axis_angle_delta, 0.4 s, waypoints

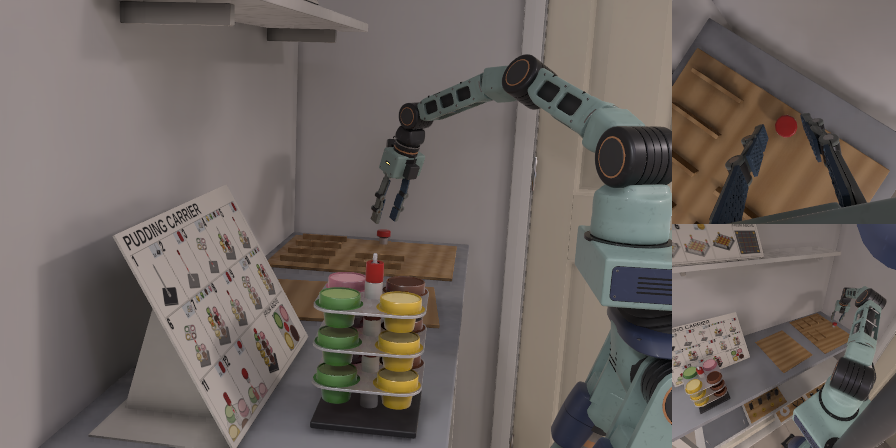R 500 -607 90, 24 -25 -94, -71 -70 0, 52. Base. Camera 368 1407 474, 13 -97 -20, -99 -14 3

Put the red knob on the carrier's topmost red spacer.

position: 0.1 -0.4 -3.7; rotation: 0.64 -0.05 0.77 0.2
base: 0.0 0.0 0.0
